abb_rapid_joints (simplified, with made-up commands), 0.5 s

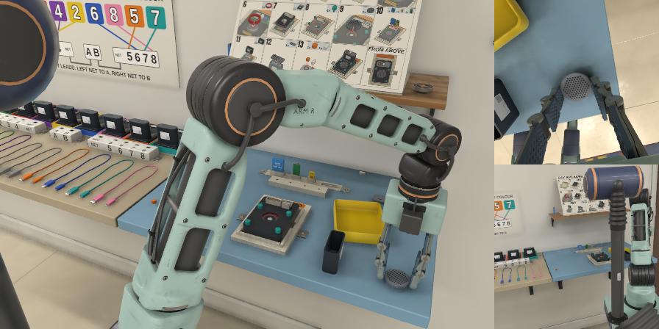R joints 7 19 -18 96 7 65 -41, 478 -172 30, 0 1 -100, 24 -97 -1, 46. Torso joints 143. Base. Camera -148 -317 578, 68 56 -48, 63 -77 -1
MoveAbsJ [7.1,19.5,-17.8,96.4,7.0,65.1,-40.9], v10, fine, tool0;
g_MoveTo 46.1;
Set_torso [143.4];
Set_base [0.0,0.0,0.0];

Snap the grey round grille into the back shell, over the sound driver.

MoveAbsJ [0.6,12.8,-15.8,94.3,4.1,73.3,-31.2], v200, fine, tool0;
g_MoveTo 32.3;
Set_base [0.0,-0.1,0.0];
